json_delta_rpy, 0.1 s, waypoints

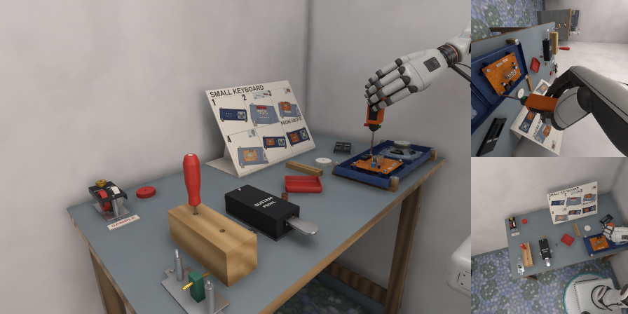R 515 -133 209, 79 10 -60, -15 99 -3, 36, tips 19 36 176, 30 93 178, 6 94 177, -18 94 172, -39 99 155. Camera 55 762 364, 77 -55 -33, -59 -80 -4

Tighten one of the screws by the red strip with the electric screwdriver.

{"arm": {"position": {"x": -1.0, "y": -0.2, "z": -3.7}, "rotation": {"roll": -0.5, "pitch": -0.1, "yaw": 0.5}, "grip": 0.16, "thumb": {"thumb_x": -0.9, "thumb_y": 32.1, "thumb_z": -9.9}, "index": {"index_x": -0.6, "index_y": -15.7, "index_z": -4.9}, "middle": {"middle_x": -0.1, "middle_y": -7.2, "middle_z": -2.8}, "ring": {"ring_x": 0.9, "ring_y": -8.4, "ring_z": -2.1}, "little": {"little_x": 0.0, "little_y": 0.2, "little_z": 0.0}}}
